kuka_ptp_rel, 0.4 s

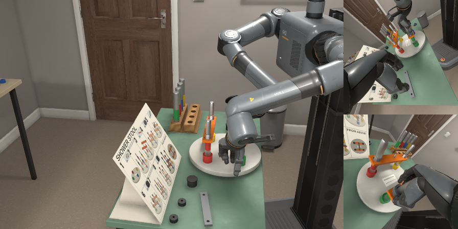R joints 87 -1 -94 93 88 -108 -168, 352 122 174, 1 0 -100, 19 -98 0, 45, tips 17 16 123, 26 77 125, 6 77 125, -13 40 67. L joints 69 93 -86 93 141 -66 -94, 480 401 232, 0 1 -100, -1 100 1, 51, tips 17 -13 124, 27 -80 125, 6 -80 124, -13 -40 67. Torso joints 718. Base. Camera 800 1314 916, -12 -88 -46, -99 15 -3

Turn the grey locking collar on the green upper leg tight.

R: PTP_REL {A1 -0.49, A2 -0.36, A3 0.41, A4 -1.27, A5 0.85, A6 -0.25, A7 1.51}
R: GRIP(34.7)
R: SET_thumb({thumb_x 0.1, thumb_y 4.3, thumb_z 0.1})
R: SET_index({index_x -0.5, index_y -2.5, index_z 0.0})
R: SET_middle({middle_x 0.0, middle_y -3.6, middle_z -1.0})
L: GRIP(51.0)
